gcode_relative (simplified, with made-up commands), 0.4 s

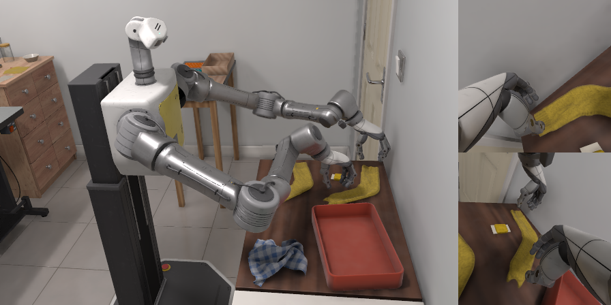R 658 11 857, 3 1 -100, 91 42 3, 35, tips 14 25 134, 25 77 136, 6 76 136, -11 77 131. L 794 192 857, 3 0 -100, -99 11 -3, 47, tips 13 -19 134, 25 -82 135, 6 -83 135, -11 -83 131. Base. Camera 553 -1283 1681, -17 86 -47, 99 15 -8

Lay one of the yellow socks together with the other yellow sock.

T1 G91 G1 X-0.7 Y2.0 Z-39.4 A0.0 B0.0 C0.0 S35.5
T2 G91 G1 X1.3 Y1.5 Z-38.6 A0.0 B0.0 C-0.5 S47.4
